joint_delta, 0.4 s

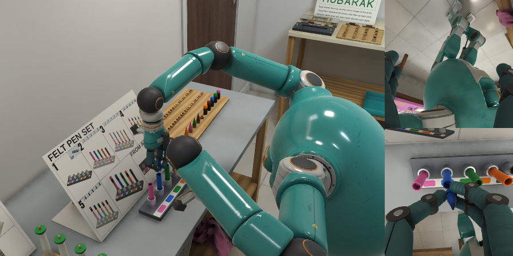R joints 142 22 -97 67 -57 84 -9, 491 111 142, -4 -3 -100, -18 -98 4, 4, tips 0 -11 144, 12 9 146, -12 10 146. L joints 122 120 -73 131 -39 104 -8, 248 320 210, -34 -24 -91, 60 -80 -1, 126, tips 0 75 145, 12 -74 147, -12 -74 147. Torso joints 373. Base. Camera 152 947 888, 22 -80 -56, -96 -27 0

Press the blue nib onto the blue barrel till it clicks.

R499493496497493496502496t500514493i500487495m500487494 L500501500500500500499500 B500500500
